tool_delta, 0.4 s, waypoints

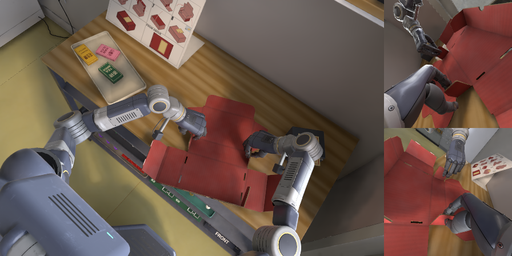R 284 1011 402, -11 99 -5, -77 -5 63, 0, tips 9 40 123, 23 47 124, 8 54 125, -10 43 56, -22 42 51. L 86 1014 472, 11 99 11, -95 7 31, 30, tips 15 -7 124, 23 -51 126, 6 -53 126, -10 -40 66, -21 -39 59. Base. Camera 1889, 7 89 44, 100 -8 0

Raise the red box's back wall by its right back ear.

R500500500500500500500t510522491i496487493m498491496r500500500l500500500 L500500501500500500482t500482500i501501500m500502500r500499500l500500501 B500500500
